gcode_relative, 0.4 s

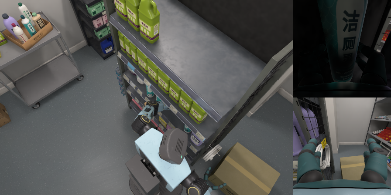R 292 -278 105, 100 1 0, 1 -100 0, 112, tips 19 -67 131, 19 67 130, -19 67 130, -19 -67 131. L 706 170 97, 91 -42 -1, -42 -91 0, 55, tips 18 36 131, 19 -35 131, -19 -35 131, -19 36 131. Base. Camera -175 -181 1655, 28 39 -88, 77 -63 -3

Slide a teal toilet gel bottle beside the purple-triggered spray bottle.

T1 G91 G1 X-0.3 Y-0.1 Z0.1
T2 G91 G1 X-3.3 Y1.7 Z0.3 A0.0 B0.0 C0.3 S40.3
